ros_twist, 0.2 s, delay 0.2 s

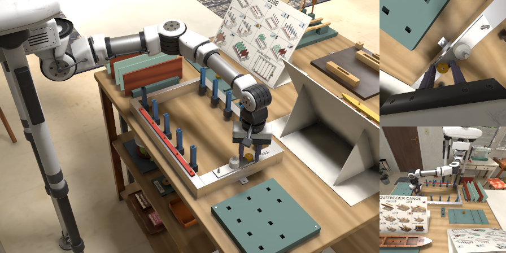R 643 -467 65, 0 0 -100, -82 57 0, 36. Base. Camera 12 -1184 992, 38 65 -65, 86 -51 0

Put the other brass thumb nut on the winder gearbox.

twist: {linear: {x: 0.003, y: 0.005, z: 0.076}, angular: {x: 0.00, y: 0.00, z: 0.00}}
gripper: {position: 0.036}
cmd_vel: {linear: {x: 0.000, y: 0.000}, angular: {z: 0.00}}
